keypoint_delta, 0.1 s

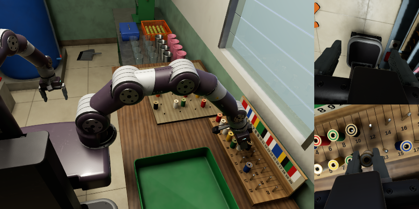R 402 751 571, 42 91 5, 13 0 -99, 24. L -513 807 887, 0 100 0, 98 0 21, 94. Base. Camera 862, 3 68 73, 100 -5 0

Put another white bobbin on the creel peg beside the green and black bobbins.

R500509499501500496500500505 L500500500 B500500500
